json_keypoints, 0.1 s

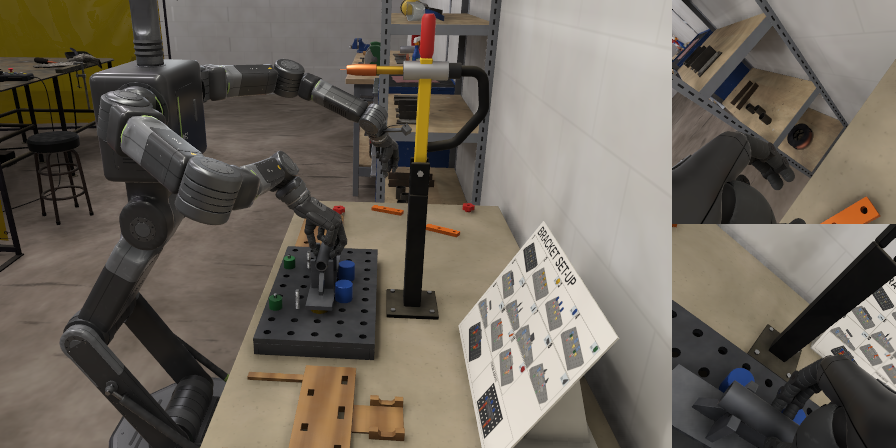R 414 -144 97, 0 -1 -100, 100 -2 0, 22, tips 15 27 124, 23 64 125, 6 64 125, -10 43 56, -22 42 51. L 573 470 103, 0 2 -100, -38 -92 -2, 36, tips 15 -21 124, 24 -72 126, 6 -72 125, -10 -40 66, -21 -39 60. Base. Camera 519 -1345 670, -6 92 -39, 100 7 0
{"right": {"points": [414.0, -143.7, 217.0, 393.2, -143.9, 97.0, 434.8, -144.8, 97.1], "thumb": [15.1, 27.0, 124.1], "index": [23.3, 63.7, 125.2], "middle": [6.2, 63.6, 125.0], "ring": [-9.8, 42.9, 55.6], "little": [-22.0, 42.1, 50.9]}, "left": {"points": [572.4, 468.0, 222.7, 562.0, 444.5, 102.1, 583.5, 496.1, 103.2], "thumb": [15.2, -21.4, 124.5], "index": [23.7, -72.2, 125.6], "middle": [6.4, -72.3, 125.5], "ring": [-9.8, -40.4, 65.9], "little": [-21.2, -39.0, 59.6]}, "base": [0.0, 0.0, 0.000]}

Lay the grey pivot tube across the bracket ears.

{"right": {"points": [413.6, -143.1, 217.1, 400.4, -143.5, 97.1, 427.0, -144.1, 97.1], "thumb": [16.1, 40.0, 121.1], "index": [22.4, 56.4, 123.1], "middle": [5.6, 57.5, 123.0], "ring": [-10.0, 42.3, 56.1], "little": [-21.7, 42.1, 51.1]}, "left": {"points": [572.8, 467.8, 221.1, 562.5, 444.5, 100.6, 583.8, 495.9, 101.7], "thumb": [14.8, -21.2, 125.0], "index": [23.9, -72.2, 125.8], "middle": [6.4, -72.4, 125.5], "ring": [-9.9, -40.4, 66.0], "little": [-20.9, -39.0, 59.7]}}
